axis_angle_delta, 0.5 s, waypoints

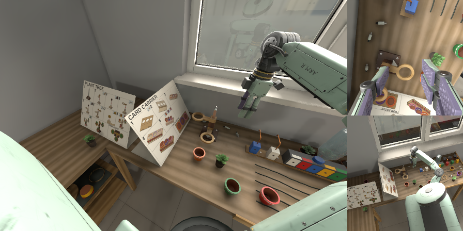R 742 11 261, -2 7 -100, -92 -38 -1, 54. Base. Camera 228 45 573, 66 41 -64, 53 -85 0

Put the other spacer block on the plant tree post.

position: -10.1 -14.5 -6.9; rotation: 0.41 0.46 0.79 2.6
